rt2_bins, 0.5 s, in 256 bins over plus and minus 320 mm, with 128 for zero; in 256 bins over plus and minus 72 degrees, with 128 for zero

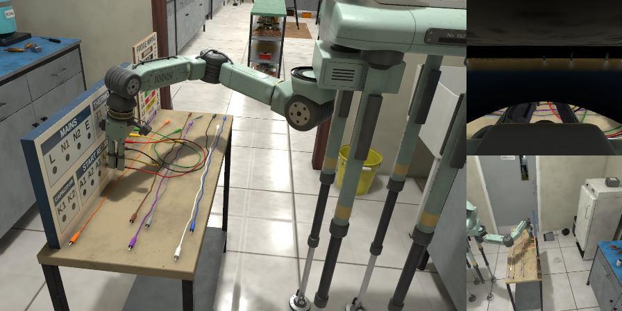R 762 132 855, 16 0 -99, 0 -100 0, 10. Base. Camera 364 1019 1410, 6 -87 -49, -99 -10 4

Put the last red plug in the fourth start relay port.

0 128 128 128 127 128 128 201 128 128 128
